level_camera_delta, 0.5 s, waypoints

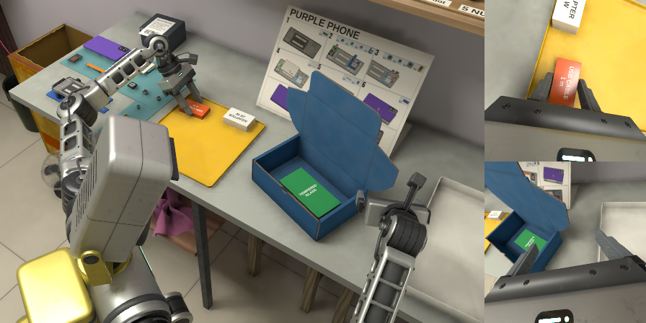R 319 806 636, 17 56 81, 98 0 -20, 110. L -140 948 1109, 47 85 -25, -47 0 -88, 49. Base. Camera 973, 1 73 68, 100 -1 0

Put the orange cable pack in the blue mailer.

R500500500 L504469496500500500497 B500500500
